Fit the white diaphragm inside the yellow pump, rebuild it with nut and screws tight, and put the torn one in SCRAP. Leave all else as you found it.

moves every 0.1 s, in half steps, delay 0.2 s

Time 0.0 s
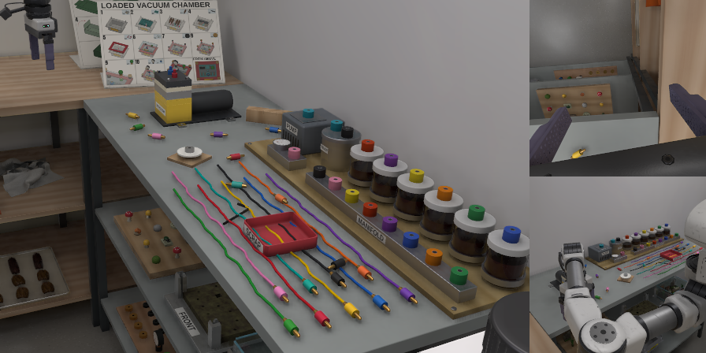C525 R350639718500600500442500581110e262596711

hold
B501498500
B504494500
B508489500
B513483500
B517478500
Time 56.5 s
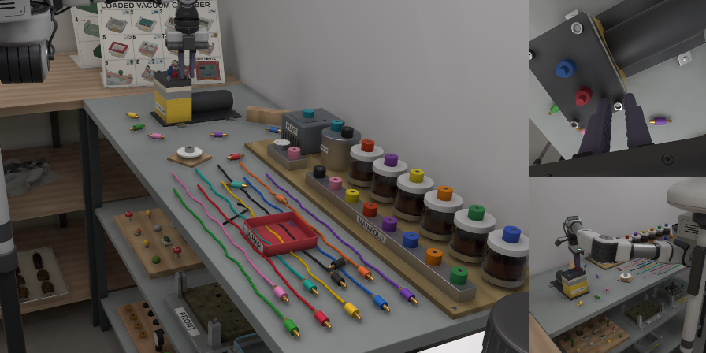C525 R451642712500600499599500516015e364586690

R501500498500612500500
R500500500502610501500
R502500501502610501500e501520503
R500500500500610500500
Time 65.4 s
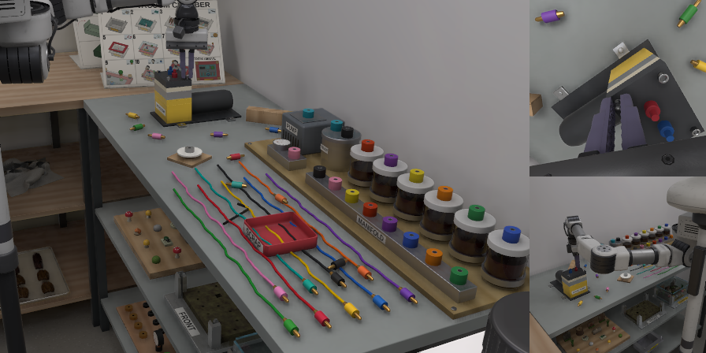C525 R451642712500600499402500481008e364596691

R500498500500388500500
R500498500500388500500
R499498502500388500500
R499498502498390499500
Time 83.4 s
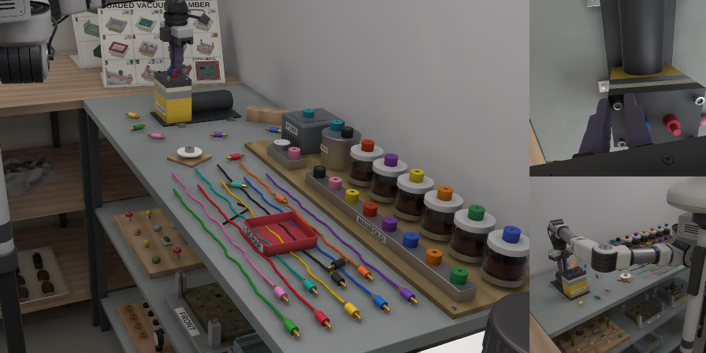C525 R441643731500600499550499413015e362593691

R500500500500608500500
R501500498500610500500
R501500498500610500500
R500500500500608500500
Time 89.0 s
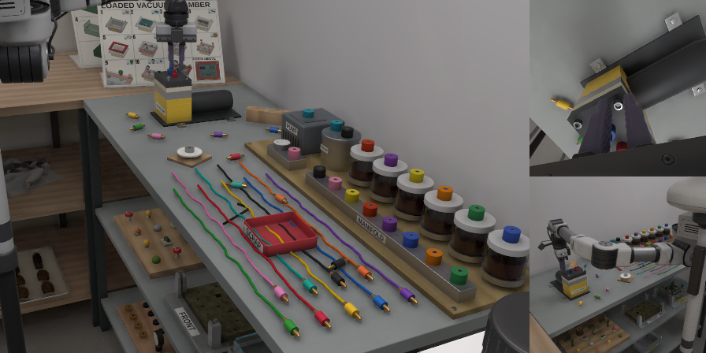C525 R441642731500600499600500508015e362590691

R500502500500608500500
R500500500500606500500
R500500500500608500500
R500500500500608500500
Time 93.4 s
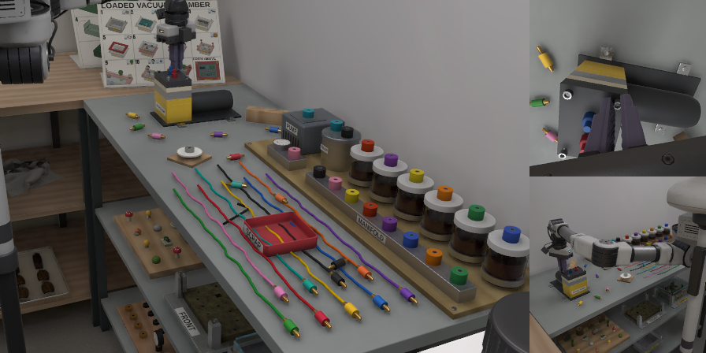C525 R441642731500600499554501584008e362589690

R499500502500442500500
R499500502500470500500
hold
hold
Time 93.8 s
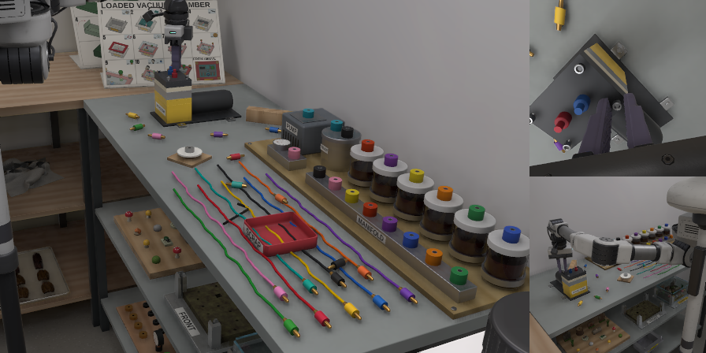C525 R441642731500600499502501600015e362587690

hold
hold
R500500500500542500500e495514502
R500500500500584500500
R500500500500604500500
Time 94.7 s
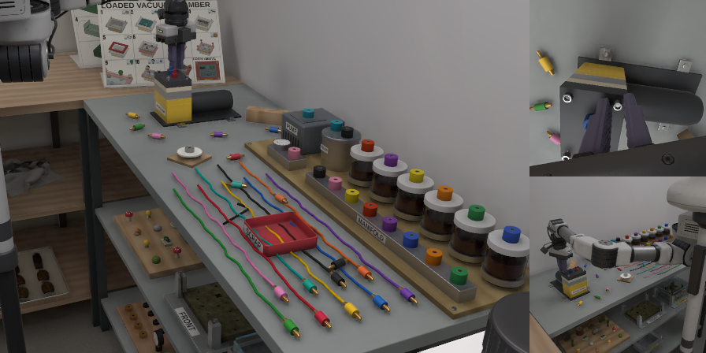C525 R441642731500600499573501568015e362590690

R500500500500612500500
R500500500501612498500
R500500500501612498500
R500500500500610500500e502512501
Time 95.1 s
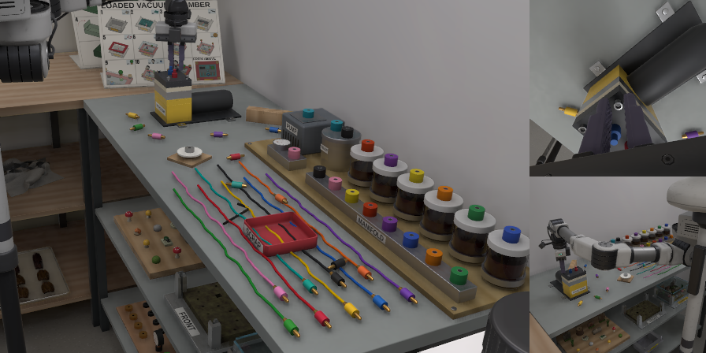C525 R441642731500600499600500491015e362591691

R500500500500610500500
R500500500500612500500
R498498499500612500500
R500500500500612500500
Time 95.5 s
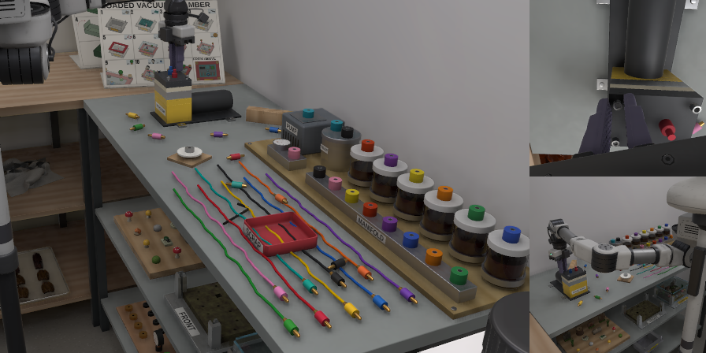C525 R441642731501600499560499420015e362593691

R500502500500612500500
R500502500500610500500
R500500500500610500500
R500498500500612500500
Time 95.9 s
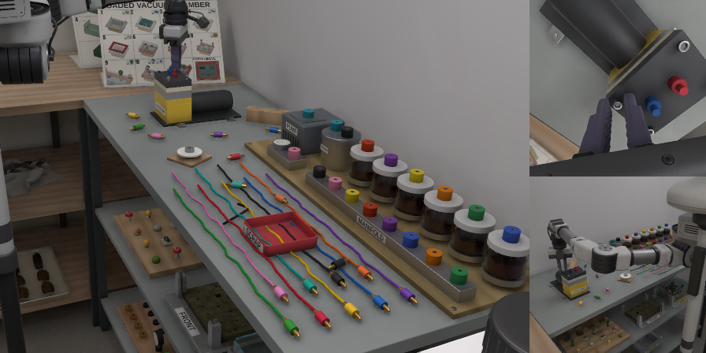C525 R441642731500600499481499402015e362594691

R500500500500612500500
R500500500500612500500
R500500500500612500500
R500500500500610500500
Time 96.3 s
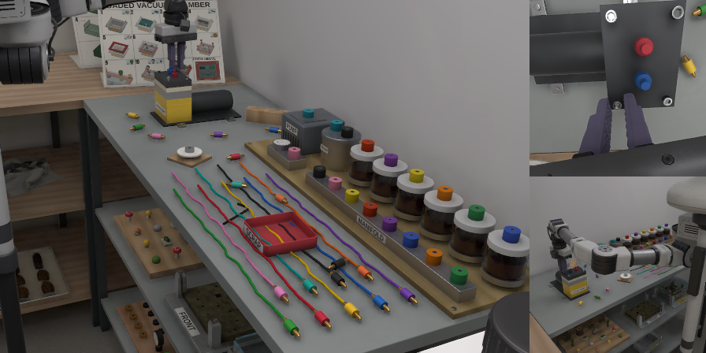C525 R441642731500600499414500448015e362595691

R500500500500606500484e504508502
R500500500502586501500
R500500500502556501500
R500500500500510500500
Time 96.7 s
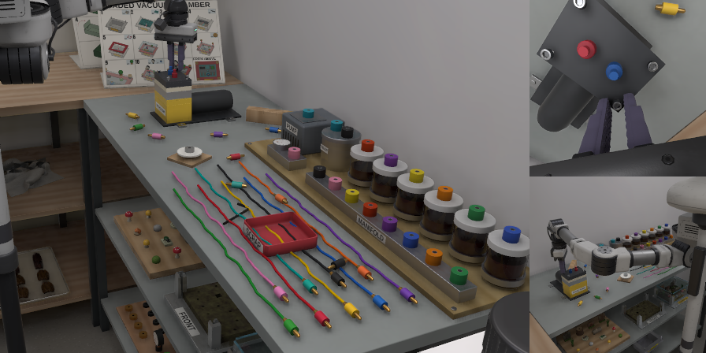C525 R441642731500600499403500525015e362596691

R500500500500466500500
R500500500500428500500
R500500500500402500500
R500498500500390500500
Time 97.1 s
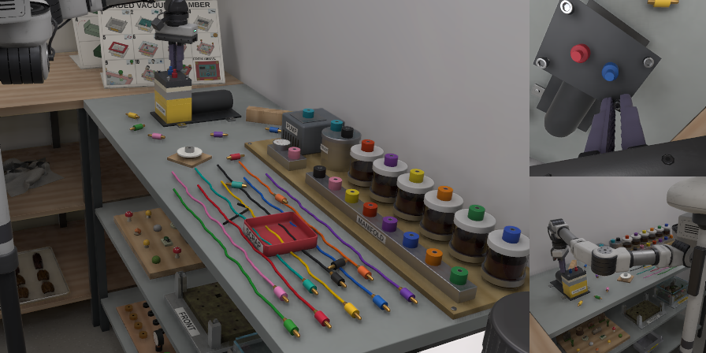C525 R441642731500600500402500522008e362596691

R499498502500388500500
R499498502500388500500e502500501
R499498502500390500500
R500498500500390500500
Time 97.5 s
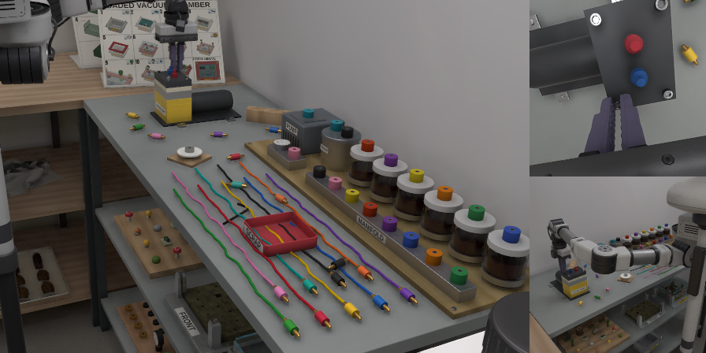C525 R441642731500600499417499444008e362595691

R500498500500388500500
R499498502500388500500
R499498502500388500500
R499498502500388500500
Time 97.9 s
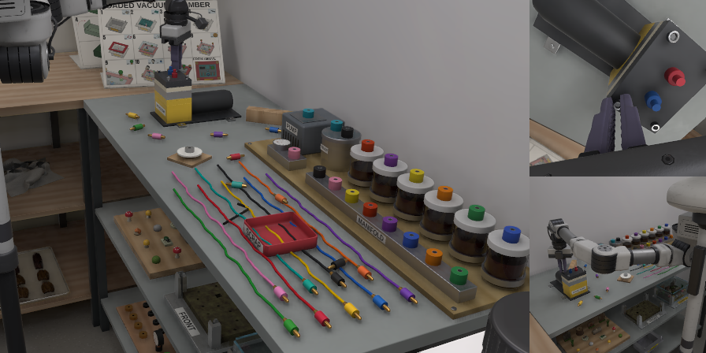C525 R441642731500600499486499401008e362594691

R499496502500388500500
R499496502500388500500
R499496502500390500500
R499496502500390500500e498496499
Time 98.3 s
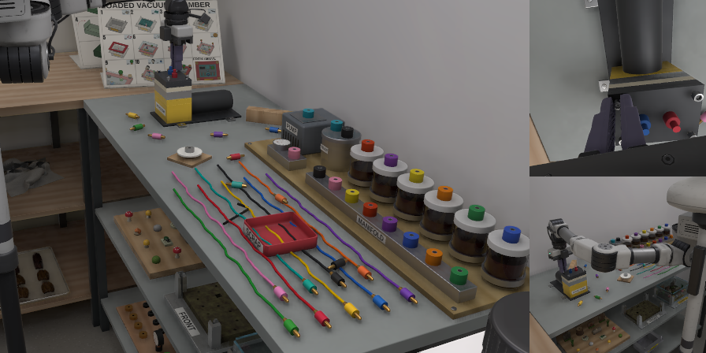C525 R441642731500600499564499423008e362593691

R499496502502388501500
R499496502502388501500
R499496502500388500500
R499496502500388500500
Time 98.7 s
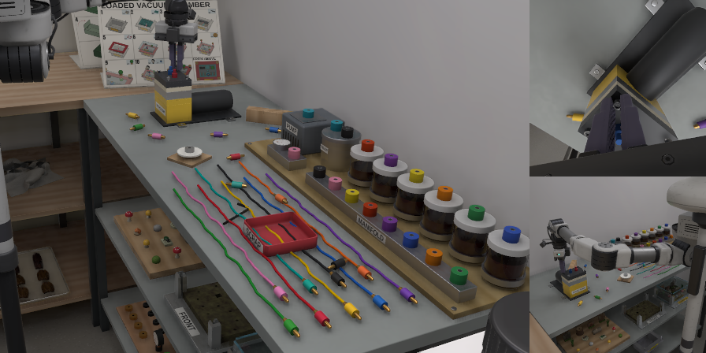C525 R441642731500600499600500496008e362592691

R499494502502388501500
R499494502502388501500
R499494502500390500500
R499494502500394500500e501490498
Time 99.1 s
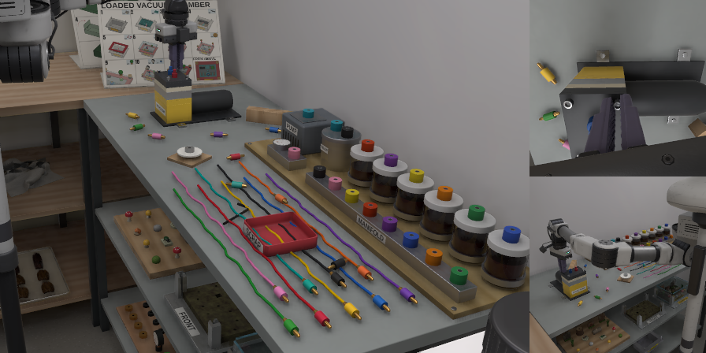C525 R441642731500600499570501571008e362589690

R500498500500404500500
R500500500500442500500
R498500499500480500500
hold
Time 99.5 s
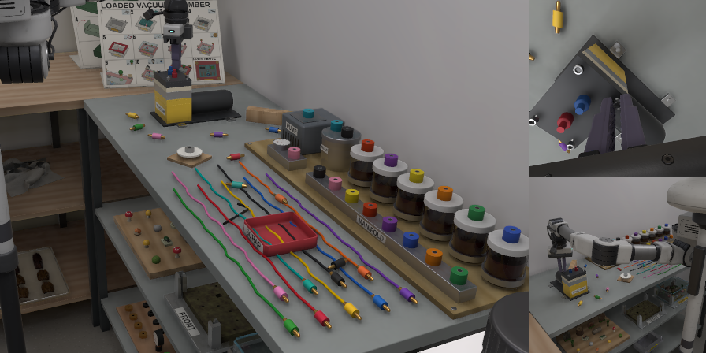C525 R441641731500600499504501600008e362587690

hold
R502502501500500500510
R502504501500500500508
hold
hold
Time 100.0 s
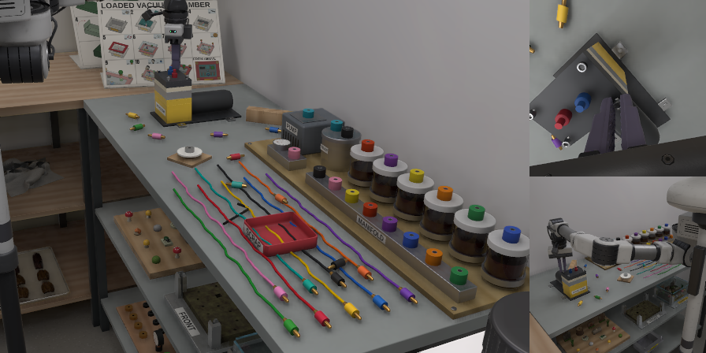C525 R441642731500600499501501600008e362587690

hold
hold
hold
hold
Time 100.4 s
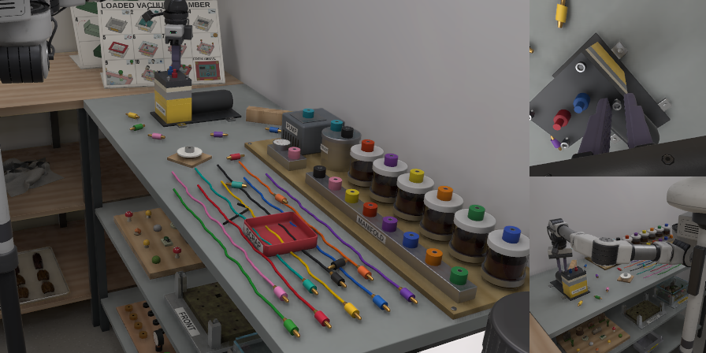C525 R441642731500600499501501600016e362587690

R500498500500546500500
R500498500500590500500
R500498500500606500500
R500498500502608501500
R500498500502610501500e499514502
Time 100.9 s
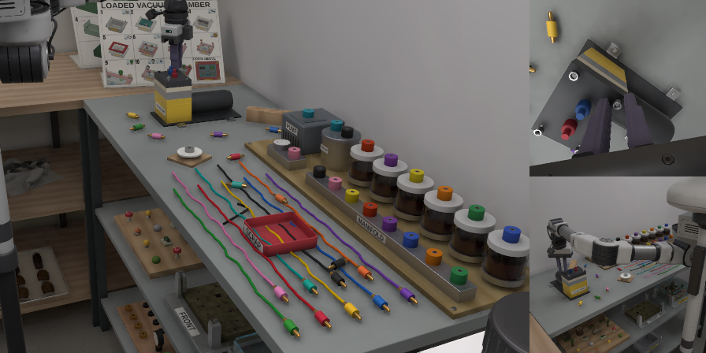C525 R441642731500600499533501594016e362588690

R501498498500610500500
R501498498500608500500
R500496500500608500500
R499496502500610500500
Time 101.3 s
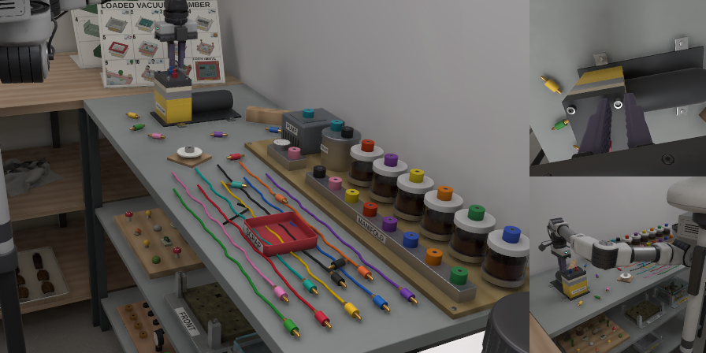C525 R441641731500600499591500540016e362590690

R500498500500610500500
R500498500500608500500
R498498499500604500500
R489494494500580500500
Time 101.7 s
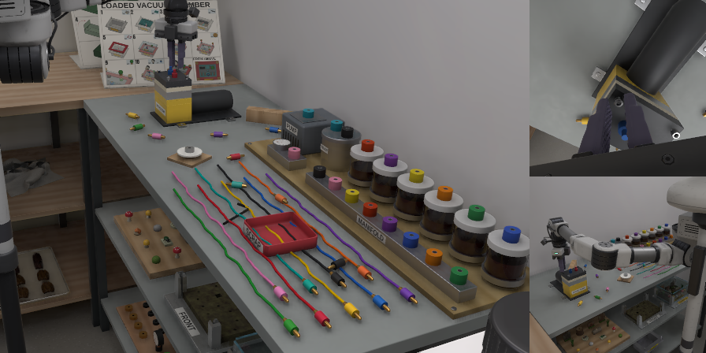C525 R441640731500600499592499461016e362591691

R476492490500552500500
R456494480500540500500e451510490
R445500471500538500500
R454506476500536500500
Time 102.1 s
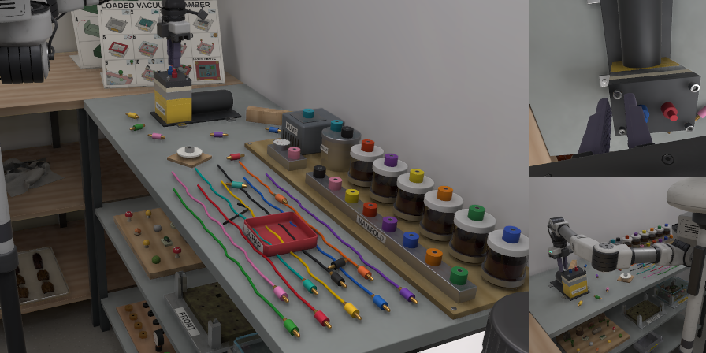C525 R439639730500600499554499416016e359591690

R472508485500542500500
R488508492499568502500
R497506496499594502500
R500504500500606500500
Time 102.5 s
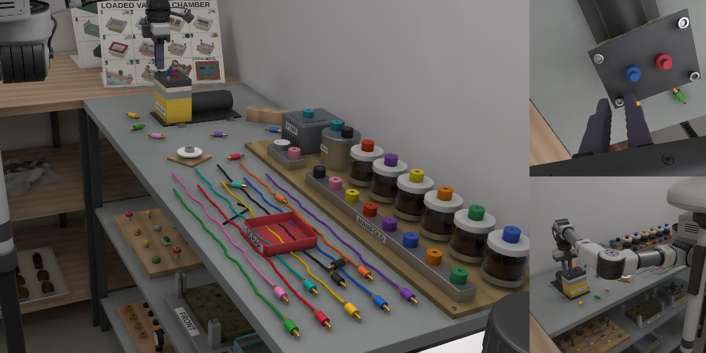C525 R429640725501600500526500403016e349594688

R502504501500608500500
R500504500500608500500
R500506500500608500500
R500504500500608500500
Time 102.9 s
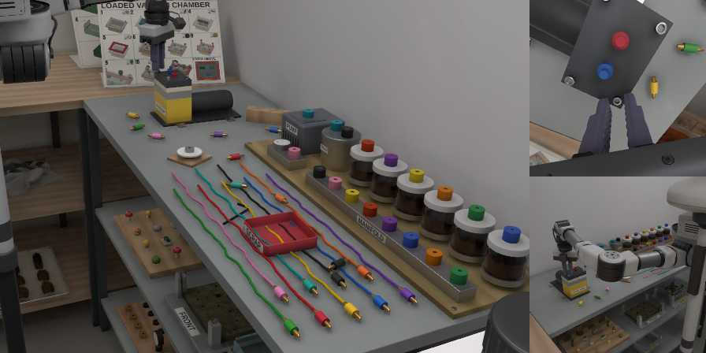C525 R429641724500600500453500412016e348595688

R500504500500610500500e505512503
R500504500500610500500
R500506500500608500500
R500504500502608501500
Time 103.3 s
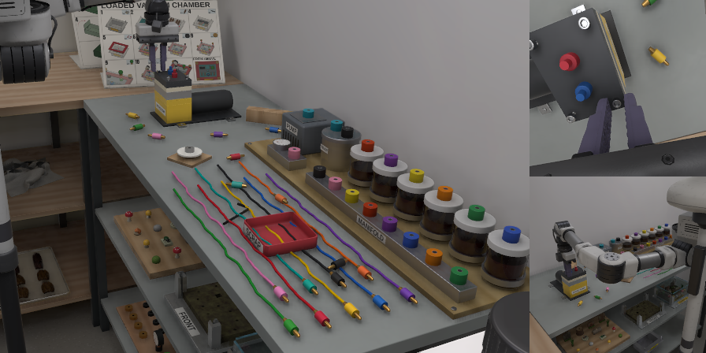C525 R429642724500600499404500474016e348597688

R500504500502602501500
R500502500500564500500
hold
hold
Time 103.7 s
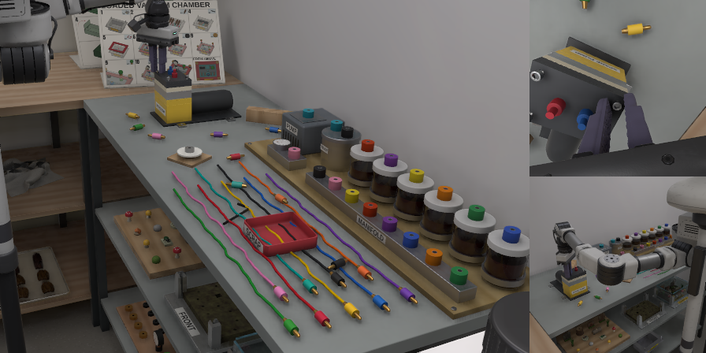C525 R429643724500600500414500550016e348599688

R500500500500500500500
hold
R500500500500500500484
hold
R502500501
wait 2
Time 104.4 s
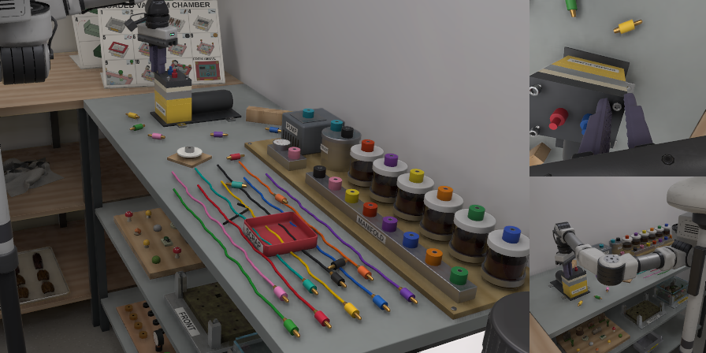C525 R429643724500600499419501559016e348599688

hold
R500500500500492500500
R500500500500456500500
R500500500500416500500
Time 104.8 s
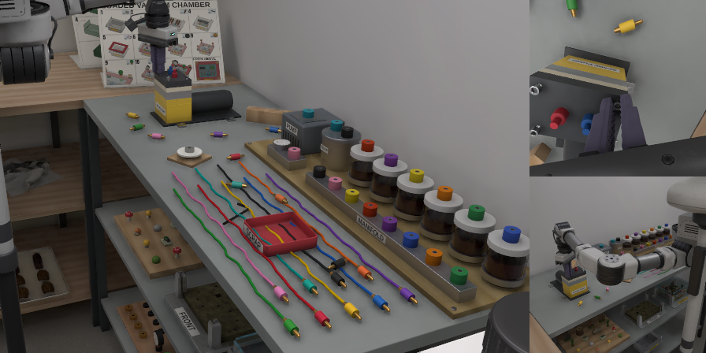C525 R429643724500600499419501558008e349599688

R499500502500394500500e502502501
R499500502500388500500
R499500502500388500500
R499500502500390500500
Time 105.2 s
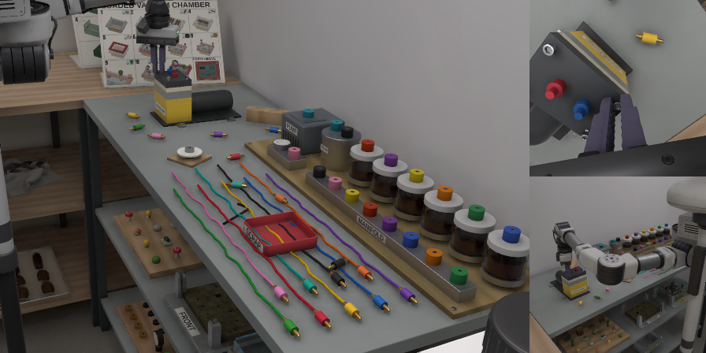C525 R429643724500600500400500499008e349598688

R499500502500390500500
R499500502500388500500
R499500502500388500500
R499500502500388500500
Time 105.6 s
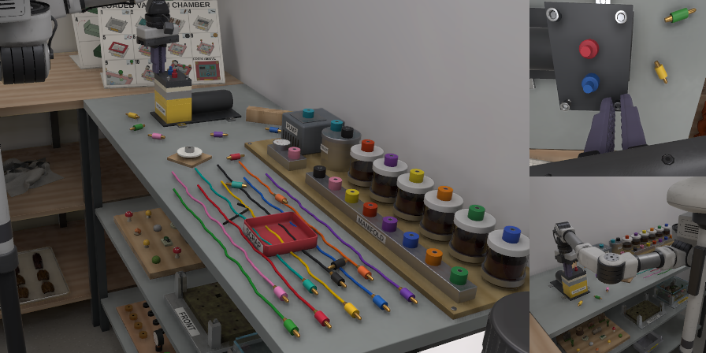C525 R429643724500600500433500426008e349597688

R499500502498388499500
R499500502498388499500
R499500502500388500500e500498500
R499500502500388500500
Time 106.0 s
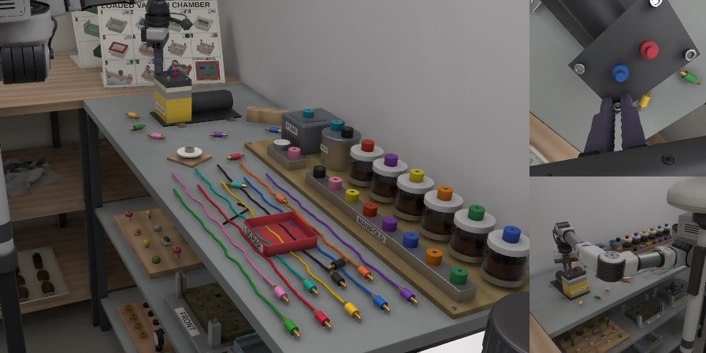C525 R429643724500600499511499401008e349596688

R500500500500388500500
R500500500500390500500
R500500500500390500500
R499500502500388500500
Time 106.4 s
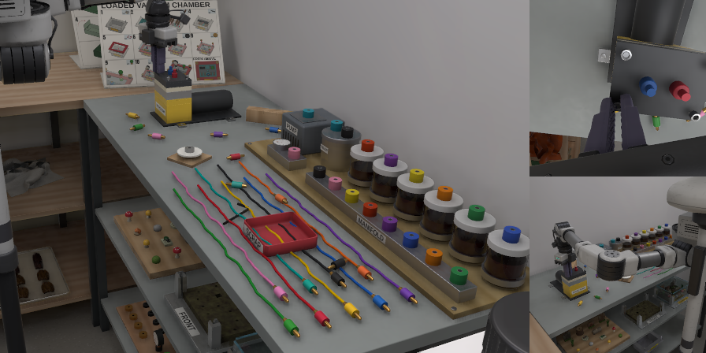C525 R429643725500600499581500442008e348594688

R500500500500388500500
R500500500500388500500
R500500500500388500500
R500500500500390500500e498496499
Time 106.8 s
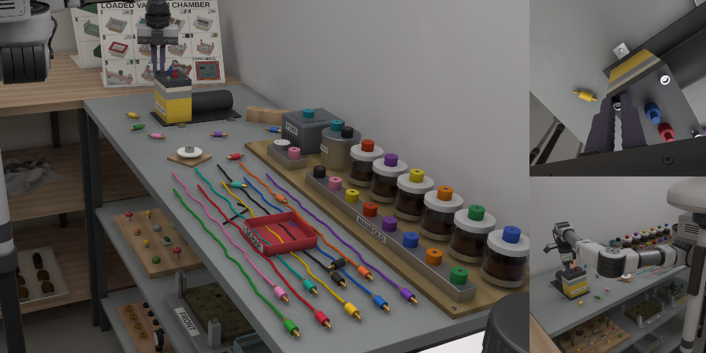C525 R429643725500600499598500521008e348592687

R500500500500390500500
R500500500500390500510
R500500500500402500507
R500500500500422500500
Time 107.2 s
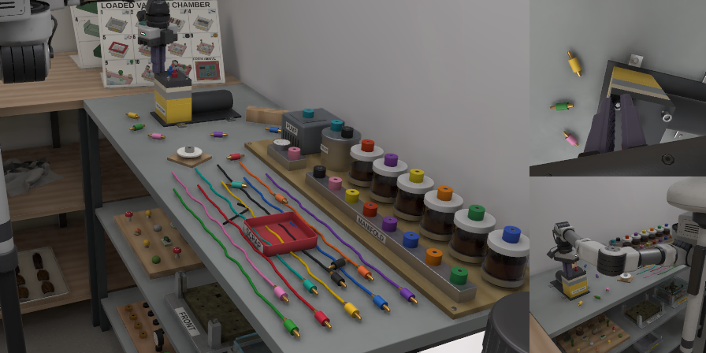C525 R429643724500600499550501586008e348590687

R499498502500454500500
hold
R500500500
hold
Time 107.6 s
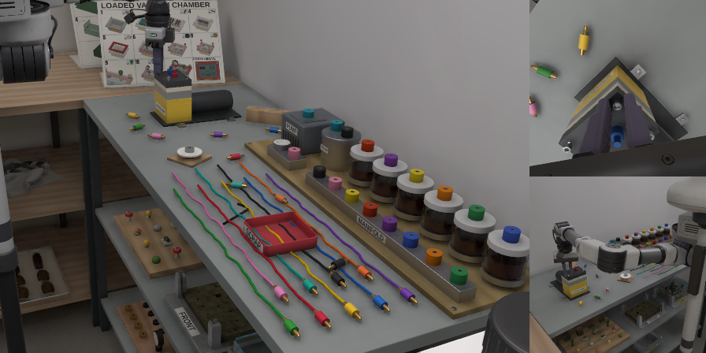C525 R429643725500600499505501600015e348588687

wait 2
R500500500500526500500
R500500500500558500500
R500500500500584500500
R500500500500600500500
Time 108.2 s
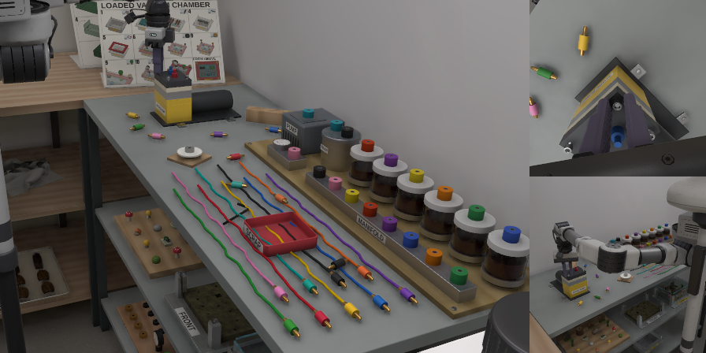C525 R429643725500600499513501599015e348588687

R500500500500606500500e499516502
R500500500500608500500
R500500500500610500500
R500500500500610500500
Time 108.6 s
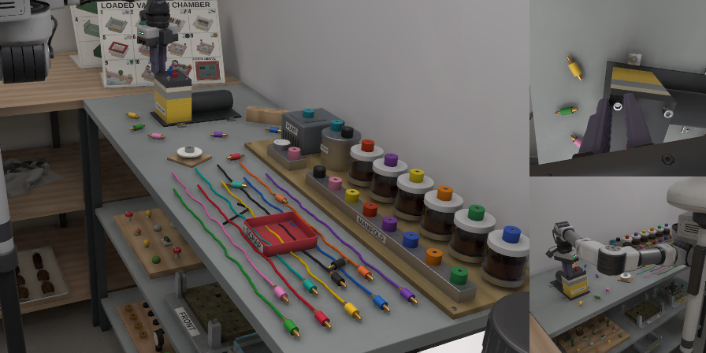C525 R429643725500600499574501568015e348590687

R500500500500610500500
R500500500500610500500
R500500500500610500500e497518501
R500500500500608500500
